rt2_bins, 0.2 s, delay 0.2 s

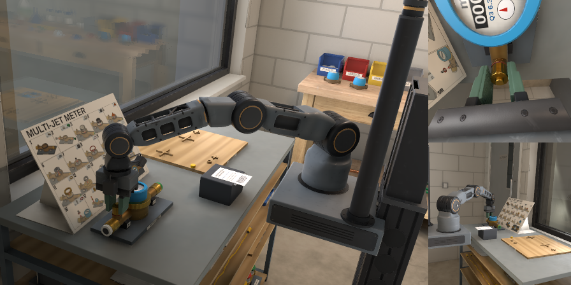R 530 429 87, 0 0 -100, -99 -11 0, 25. Base. Camera -24 1240 694, 32 -87 -38, -92 -39 10

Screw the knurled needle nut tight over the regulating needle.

0 129 128 128 128 128 80 199 128 128 128
